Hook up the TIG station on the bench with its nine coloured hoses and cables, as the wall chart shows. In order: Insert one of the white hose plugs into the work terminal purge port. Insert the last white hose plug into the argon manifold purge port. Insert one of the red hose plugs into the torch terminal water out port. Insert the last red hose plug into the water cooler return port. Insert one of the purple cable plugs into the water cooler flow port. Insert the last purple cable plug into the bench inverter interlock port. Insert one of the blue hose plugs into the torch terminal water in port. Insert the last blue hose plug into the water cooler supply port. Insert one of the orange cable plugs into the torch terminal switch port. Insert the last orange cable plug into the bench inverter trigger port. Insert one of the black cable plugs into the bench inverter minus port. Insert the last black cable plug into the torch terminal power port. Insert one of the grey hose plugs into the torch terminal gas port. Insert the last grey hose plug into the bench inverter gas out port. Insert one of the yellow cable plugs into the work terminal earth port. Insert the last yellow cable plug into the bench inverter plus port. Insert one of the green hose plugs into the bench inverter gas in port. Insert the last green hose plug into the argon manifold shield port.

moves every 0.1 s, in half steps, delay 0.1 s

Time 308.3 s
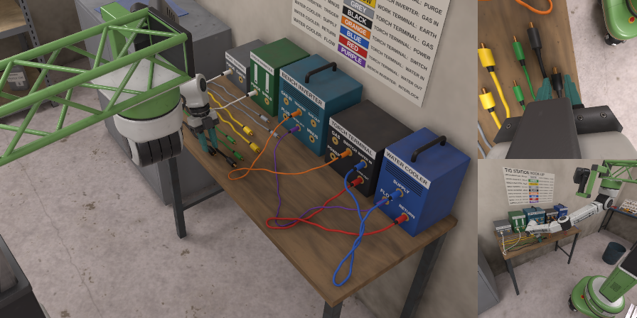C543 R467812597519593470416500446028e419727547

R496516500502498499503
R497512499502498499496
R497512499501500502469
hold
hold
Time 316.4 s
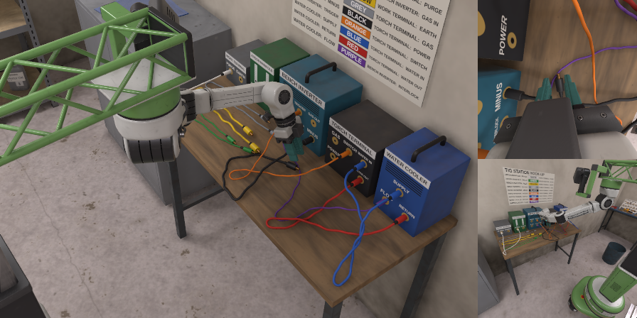C543 R541801574529593480444500417028e451729551

R489510510500504500500
R477522517500510500500
R475522518
R480516514
R488508508
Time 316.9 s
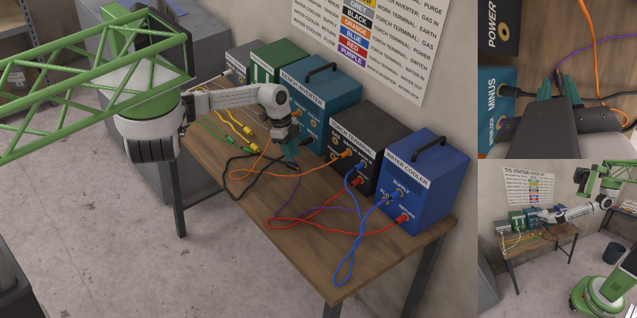C543 R538804576528593478440500420028e450730550

hold
hold
R486484509500498500500
R473472517500494500500e468484508
R466484522500492500500e468488506
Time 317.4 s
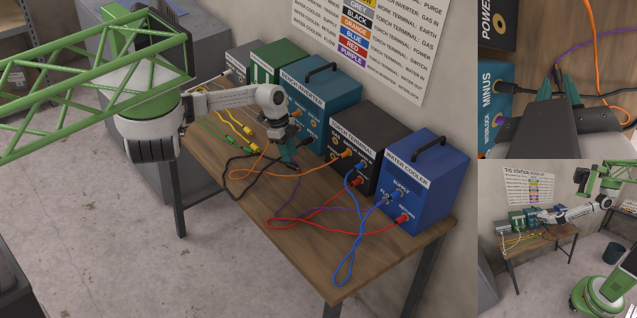C543 R535805578528593478440500420028e449730550

R471508518500492500500e479502498
R483524510e493510494
R495528503
R500532500
R500532500
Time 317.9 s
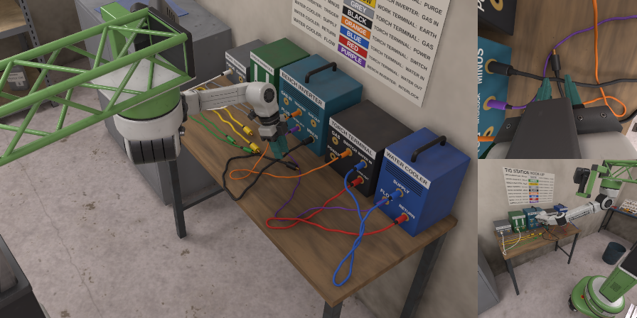C543 R529806582530593480444500417028e444731550

R501530497
R505528496
R514522487
R521516479
R528512476
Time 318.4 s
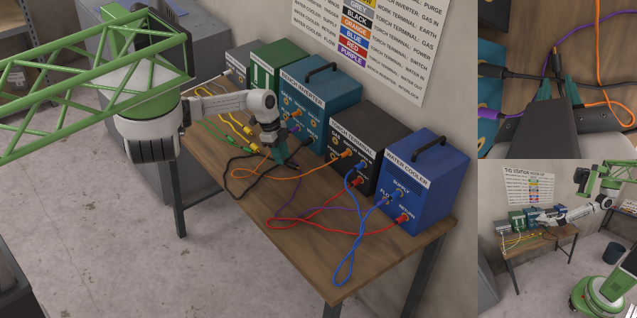C543 R530812581531593481445501417029e447734548

R530510475
R532510474
R531508477500502500490
R523508483500502500490
R512508488500502500490
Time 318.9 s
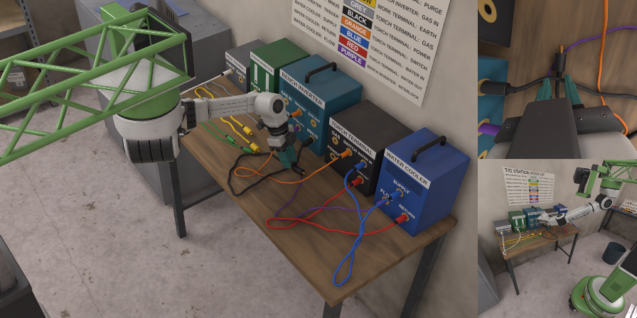C543 R537813577530593481445500417028e451734548

hold
R507508492497502499500
R507510490497502499490
R507508490498502501490
R506510489498502501493
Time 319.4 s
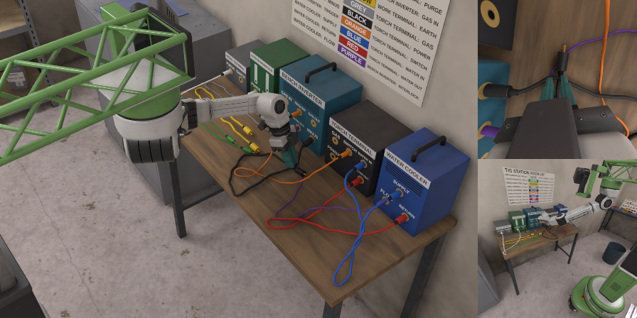C543 R538813577530593481445501416015e452734548

R504510489498502501495
R503510488
hold
hold
hold
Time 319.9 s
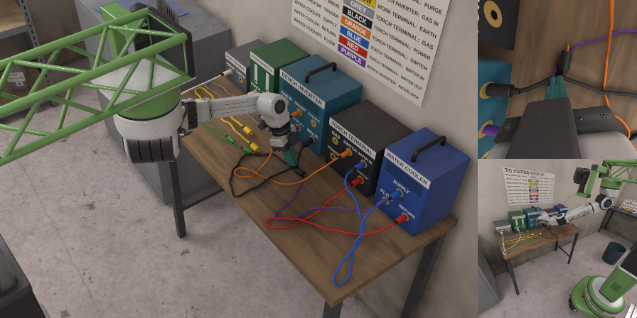C543 R538813577531593482446501416001e452734548

hold
hold
hold
hold
hold
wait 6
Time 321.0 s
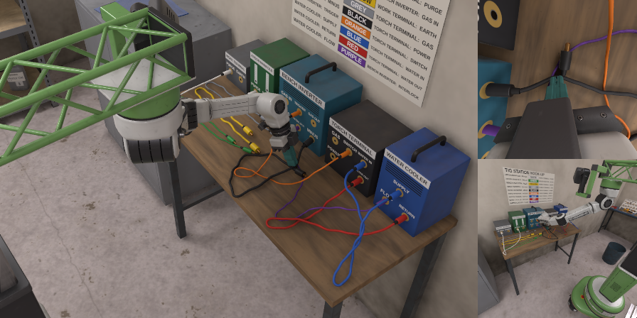C543 R538813577531593482446502416001e452734548

hold
hold
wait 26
R500500500500500500500
hold
hold
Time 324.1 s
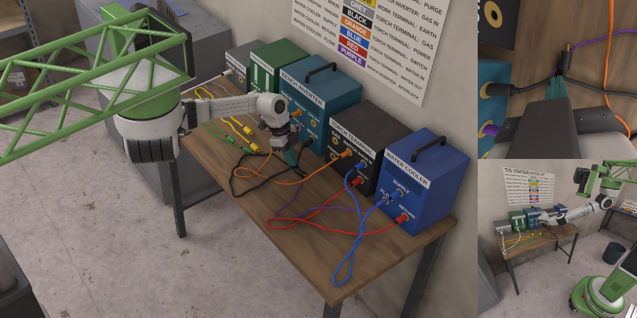C543 R538812577531593482446502416000e451734548

hold
hold
R500500500500500500500
hold
hold
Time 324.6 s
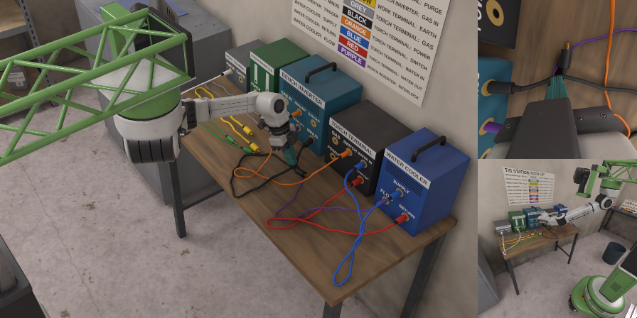C543 R537812578531593482446502416000e451734548

hold
R500500500
hold
hold
hold
R502500499500500500510
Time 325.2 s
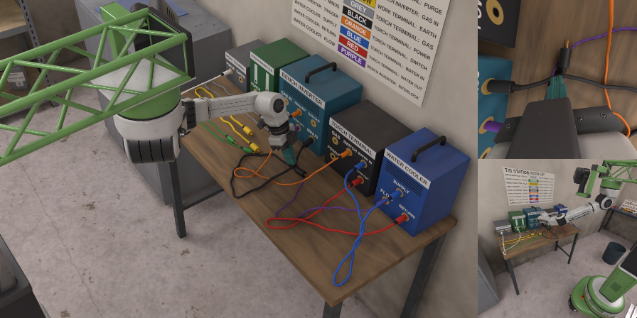C543 R537812578531593482446502416000e451734548

hold
hold
hold
hold
hold
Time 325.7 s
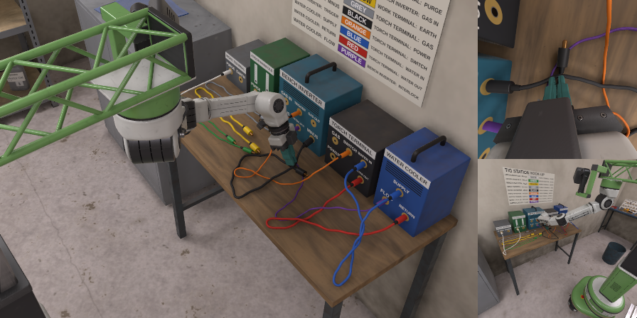C543 R537812578531593482446501416009e451734548

hold
R500478504500502500500
R493450508500502500519
R502426499
R519420480
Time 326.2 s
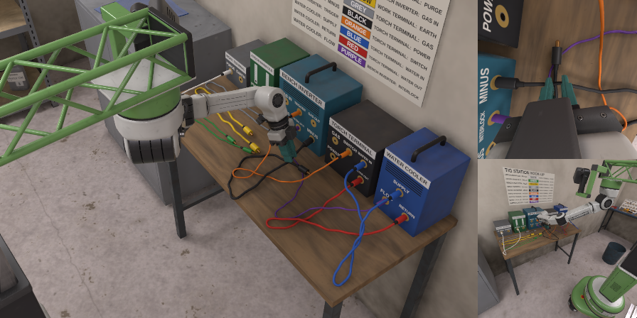C543 R536806578530593481445501416023e449732549

R531454472498502501500
R531502472e525496502
R522522481
hold
hold
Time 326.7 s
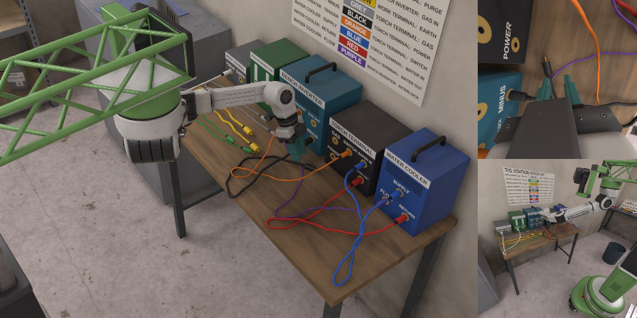C543 R542800573530593480445500417028e451729551

hold
hold
R528504498500498500503
R556510496500496500500
R565518492500496500500
R555520495500496500500
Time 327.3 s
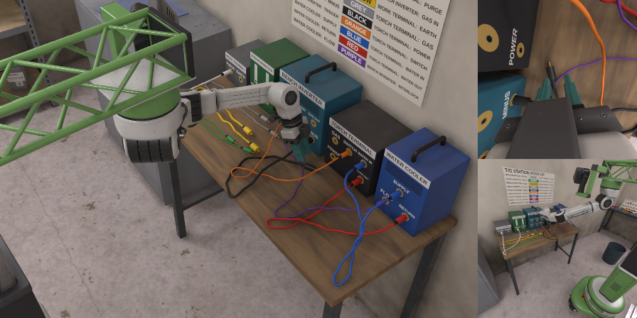C543 R546801573530593480445500416028e457729550

R534524497500496500503
R514530498500498500495
R502532499
R500530500
R498530501502500499505
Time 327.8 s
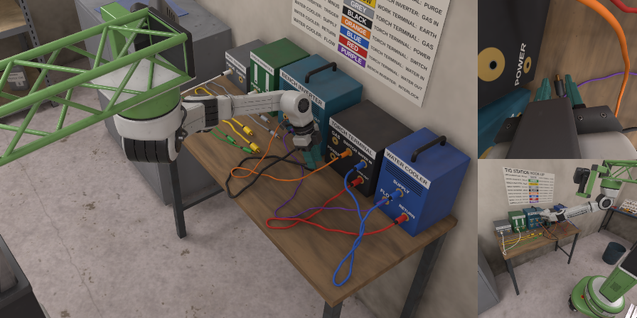C543 R556808572530593481448499415031e467732547

R495528503502500499515
R486518509
R476506515
R473500517
R474500514500500500493
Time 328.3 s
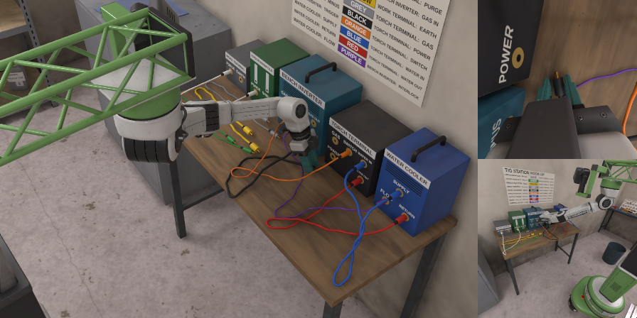C543 R553814574531593481448500415033e467734545

R484500508
R493500503
hold
hold
R500500500500500500466
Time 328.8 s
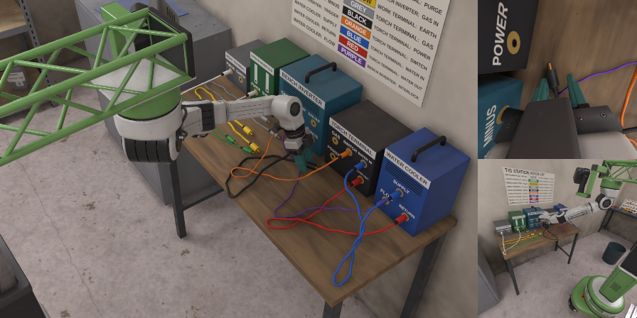C543 R550814575531593481448500415034e464735546

hold
hold
hold
hold
R517484490e508486507
R531466481500498500500
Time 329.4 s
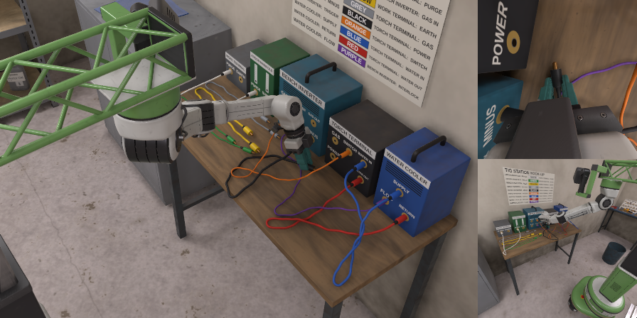C543 R550814575531593481448500415020e464735546

R521448484500482500500
R500442491500464500500
R489446496500452500500
R489454494498446501500
R488460492498444501500e458484513
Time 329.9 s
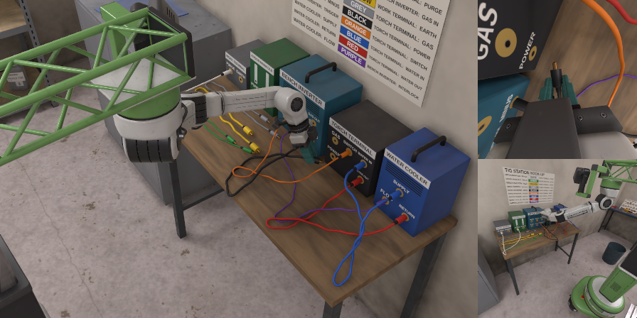C543 R553802573534593489468501405020e457730550

R490464492498444501500e464480512
R493468490498444501500
R498474486498444501500
R506482480501442502500
R515496475501444502500
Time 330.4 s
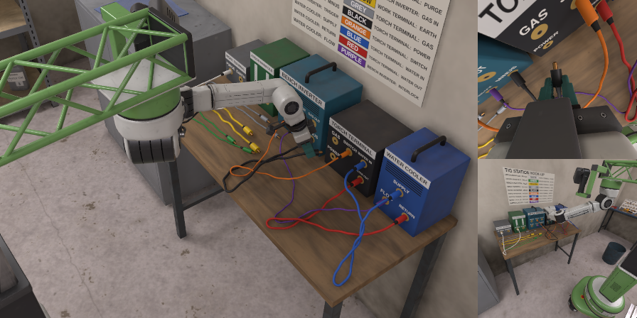C543 R551794570536593507519500402020e449727552

R527524481498452501500
R532548492498462501500e549520486
R535552504500478500500e549516486
R531538514
R519520513500498500500
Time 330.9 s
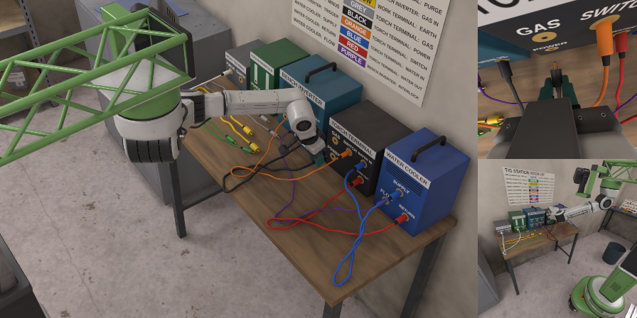C543 R558800567530593519554500416020e459730550

hold
hold
hold
hold
hold
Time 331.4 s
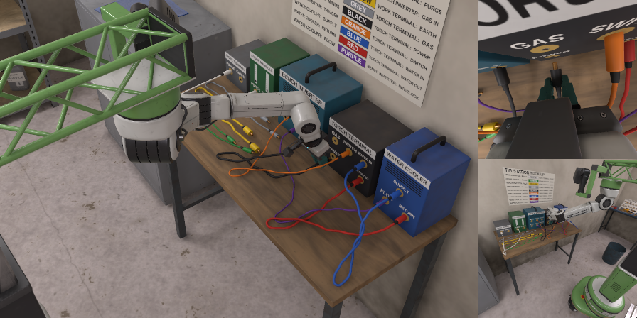C543 R560803569530593520555500416020e462731549

hold
R506498504
R510498508
R513498509502498499500
R512498508
R513500509500500500500
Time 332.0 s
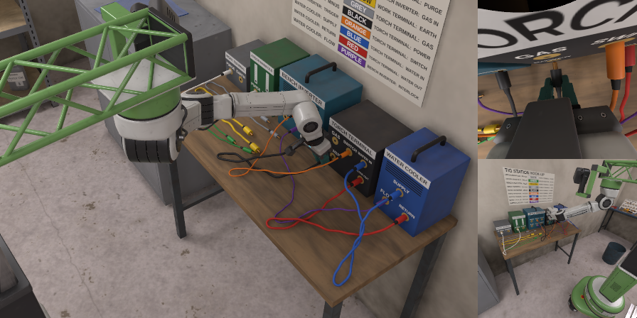C543 R562803570530593520555500417020e464730549

R516500510
R518500511
R518500509
R515500509
hold
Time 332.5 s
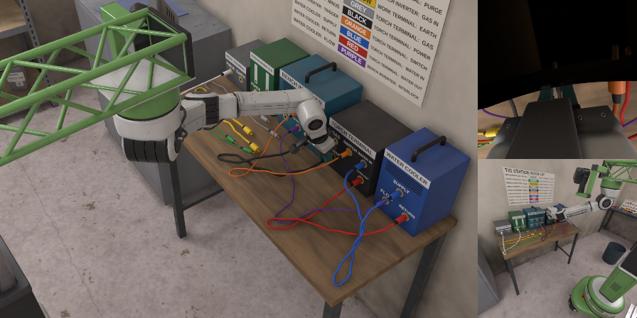C543 R565803572529594519555500417020e468730548

hold
R503498503
R497498499
hold
R498498496
hold
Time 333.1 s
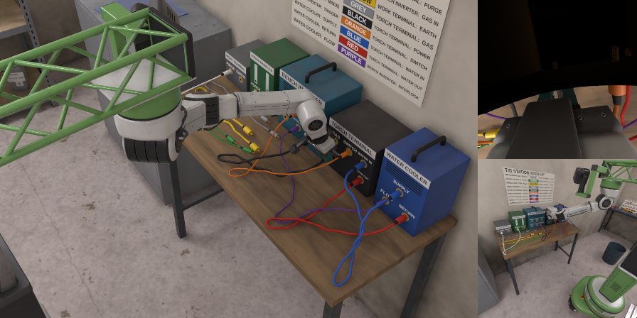C543 R565803572530593520555500417020e467730548

hold
R500498500
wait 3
R500498500500500500515
R499498498500500500509
hold
hold
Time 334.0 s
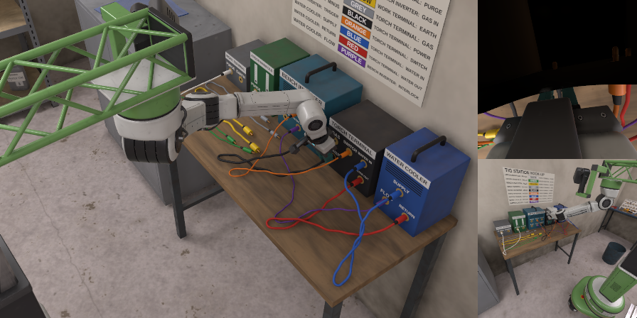C543 R565803572530593520555500417021e467730548

R498500501
hold
R494492496
R481470487
R460456494
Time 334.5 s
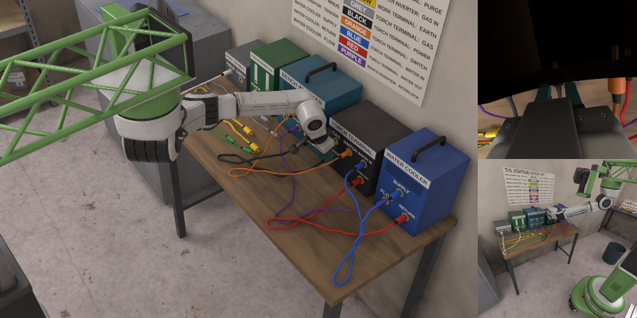C543 R565802572530593520555500417029e467730548

R439460521
R430474554e434486515
R438488581e453484513
R455496589
R470500573
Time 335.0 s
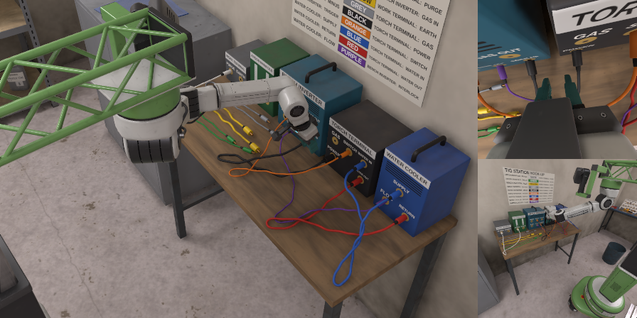C543 R552795578530593520555500417029e452727552

R481498549
R490498522
hold
hold
R512516508
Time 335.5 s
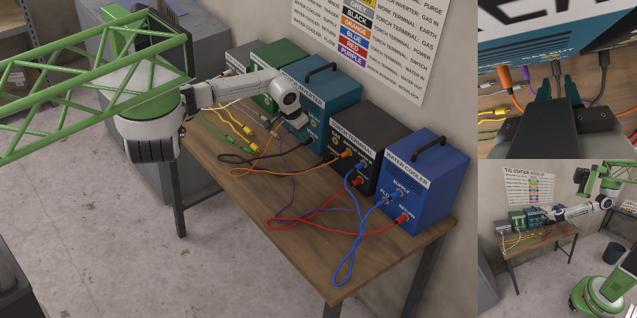C543 R546795592530593520555500417029e451726552

R522530514
R522534514
R516528510
R511526506
R509522505
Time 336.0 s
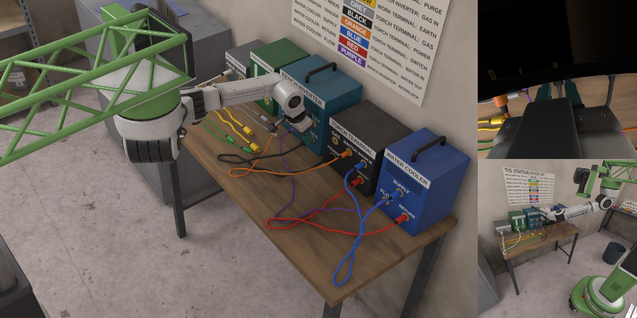C543 R550801595530593520555500417029e458728551

R503512503
hold
hold
R500500500500500500471
hold
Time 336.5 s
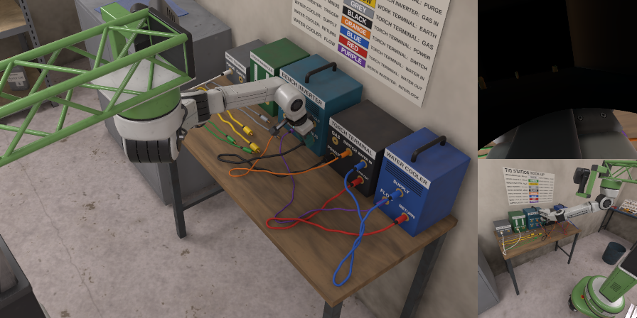C543 R551804595530593520555500417029e460729550

hold
hold
hold
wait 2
R503498503
R509498505
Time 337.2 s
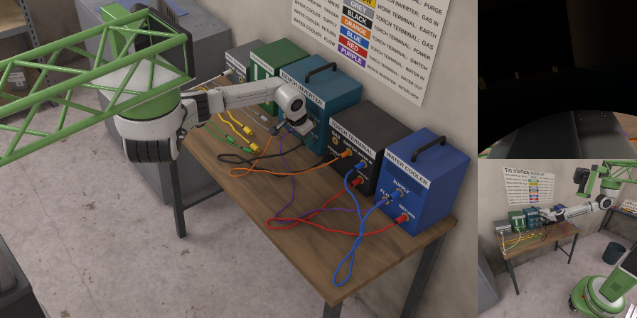C543 R551804595530593520555500417020e460729550

R512498508
R512498508
R510500507
hold
hold
R503498503503500497500
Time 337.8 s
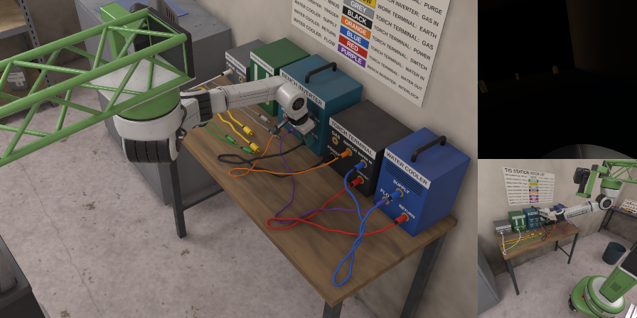C543 R551804596529594519555500417020e462729550

R500498500505500496500
R499498498
hold
hold
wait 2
R499498498501500497514
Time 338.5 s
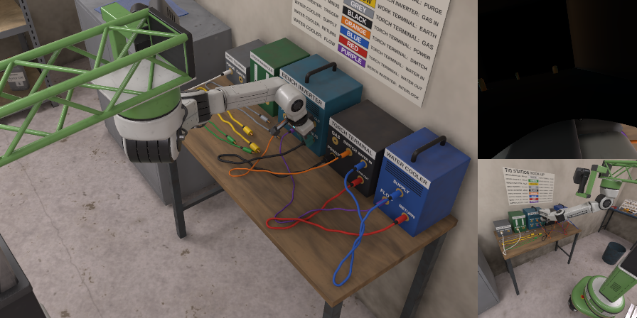C543 R551804596530593521555500417020e461730550

R499498498501500497508
R499498498500500500500
hold
hold
hold
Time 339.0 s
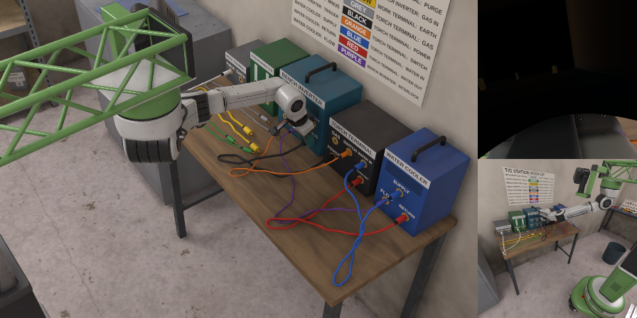C543 R551804595531593521555500417028e460730550

R491486495502502499500e484490508
R475462485
R457434474502512499494
R443416458500528500500
R433404451500542500500e400468513
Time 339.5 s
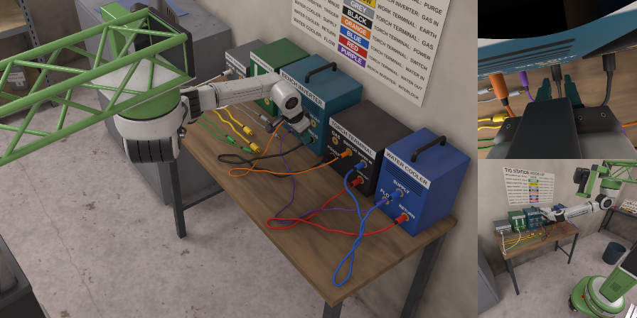C543 R548799593531593521554501416028e451727552

R429400447498552501500e403460510
R427400446498556501500e411460504
R426402444498556501500e418462498
R422412441498556501500e420464493
R415426436498558501500e421472486
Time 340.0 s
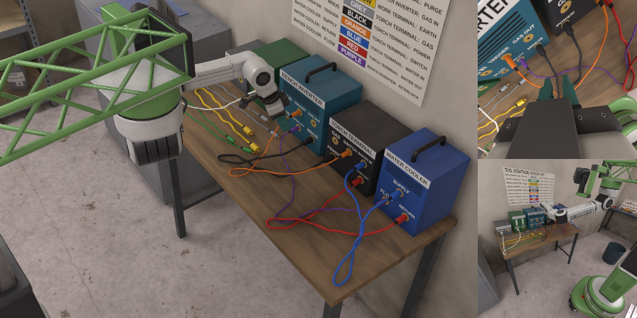C543 R528771579538592505510502401022e426718553

R409454432498558501500e420486475
R406488431498558501500e422504465
R418532437498558501500e439522462
R437574450498558501500e462538465
R455602464498556501500e485546472
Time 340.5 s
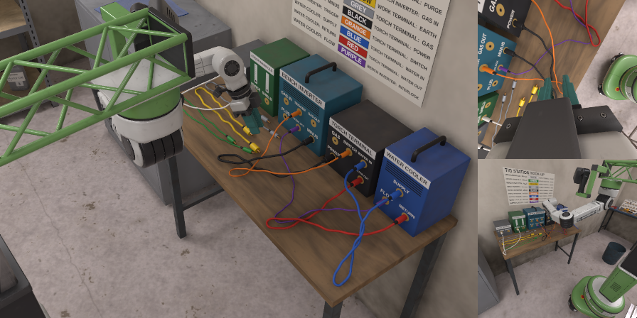C543 R506764561535593486460501408022e406716546

R465614472498554501500e501548478
R473602479500546500500e509540485
R481578487501534502500
R488546492501520502500
R497520497
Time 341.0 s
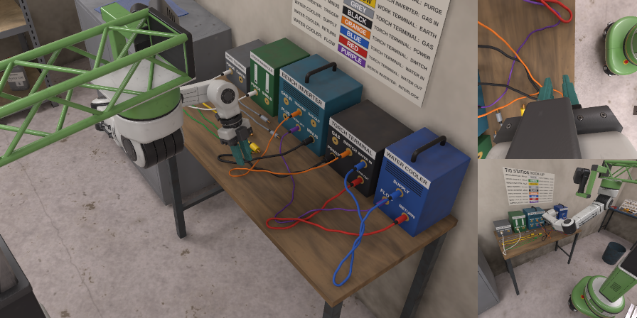C543 R497790555525593472424500434022e406727541

R500504500500502500500
hold
R500498500
hold
B504505500
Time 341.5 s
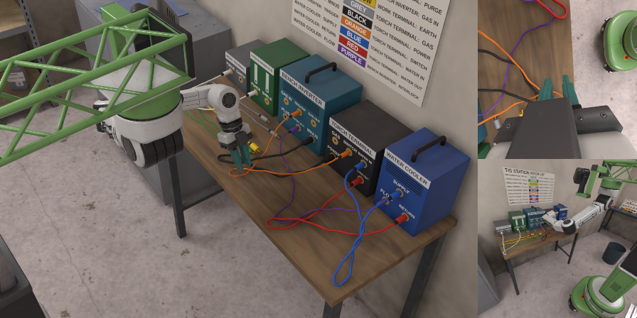C543 R496792554524593471422500437022e406728541

B510515500
B515525500
B520533500
B525541500
B530547500
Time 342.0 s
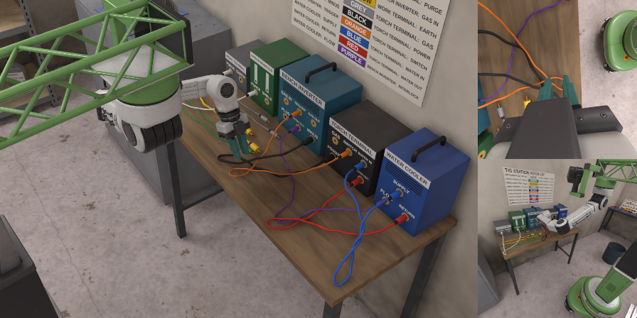C543 R495792566524593471422500437022e405728553

B532551500
B533553500
B533553500
B531550501
B528545501
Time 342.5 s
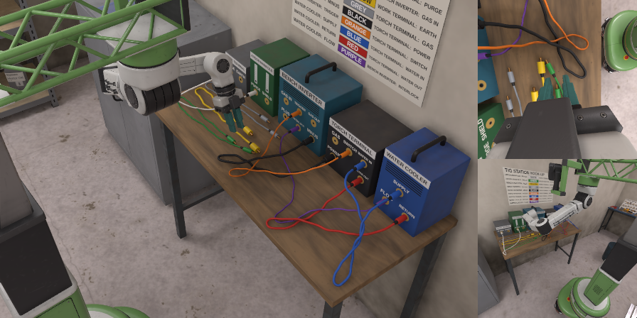C543 R491792603523593471422500437022e401728586

B524539500
B520531500
B514522500
B507512500
hold
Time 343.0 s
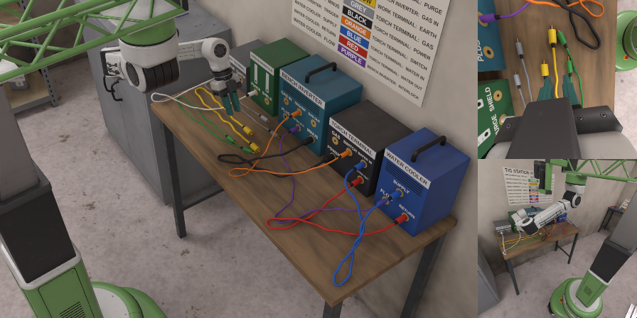C543 R488792623524593471422500437022e398728609

hold
hold
hold
hold
R522502510507500492500 B500500500
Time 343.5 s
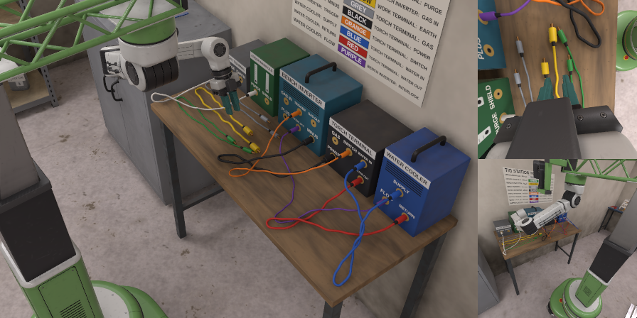C543 R488792624524593471422500437022e398728610

R545504521515500484500
R570514536517500484500
R586522548512500488500
R591528553508500494500e585510531
R583528550e587502530
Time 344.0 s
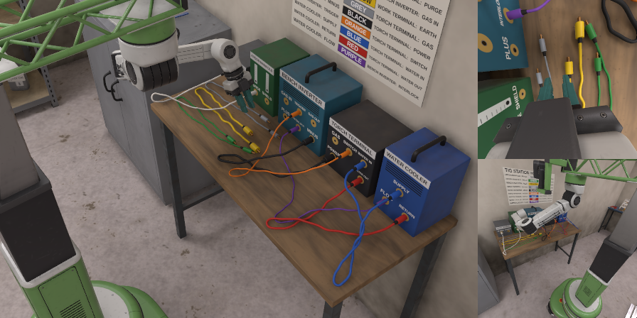C543 R504796632533592480423515438022e406732612

R564522539e572502522
R543516526e552502513
R523508516
hold
hold
